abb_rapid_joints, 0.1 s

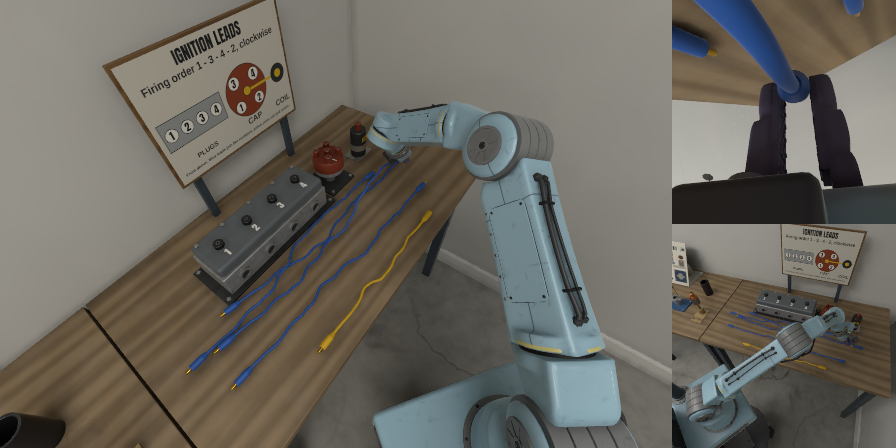R joints 16 58 28 70 -87 65 -78, 758 -114 92, 30 -48 -83, 95 22 22, 14. Torso joints 496. Base. Camera 123 258 711, 60 -13 -79, -29 -95 -6
MoveAbsJ [16.1,58.2,28.2,70.2,-86.6,64.6,-78.3], vmax, fine, tool0;
g_MoveTo 14.5;
Set_torso [496.2];
Set_base [0.0,0.0,0.0];

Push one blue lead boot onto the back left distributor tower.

MoveAbsJ [17.4,57.8,32.4,68.6,-83.1,66.3,-74.8], vmax, fine, tool0;
g_MoveTo 0.0;
Set_base [0.1,0.2,0.0];
